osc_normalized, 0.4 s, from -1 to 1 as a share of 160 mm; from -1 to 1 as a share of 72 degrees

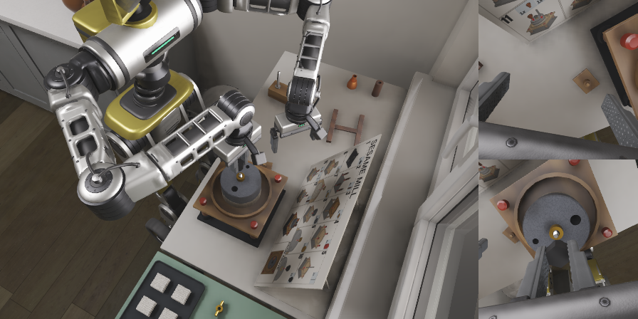R 391 -65 244, 0 0 -100, -9 -100 0, 23. L 432 129 151, 0 0 -100, -52 -86 0, 110. Base. Camera 716 -427 1033, -36 40 -85, 78 62 -3

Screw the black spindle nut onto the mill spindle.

[0.001, 0.009, -0.015, 0.002, -0.005, 0.607, 1.00, 0.000, 0.000, 0.000, 0.000, 0.000, 0.000, -1.00, 0.000, 0.000, 0.000]
